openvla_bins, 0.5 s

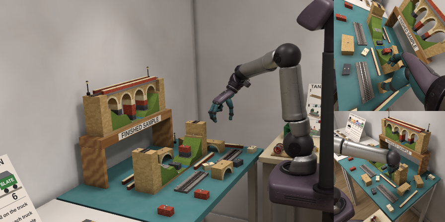R 262 35 1767, 6 97 23, -97 11 -22, 63, tips 15 8 125, 24 85 125, 7 85 125, -10 41 66, -21 39 59. Camera 643, -6 -97 -23

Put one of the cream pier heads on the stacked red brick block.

186 164 153 123 57 112 167 128 128 128 128 128 128 128 128 128 128 128 128 128 128 128
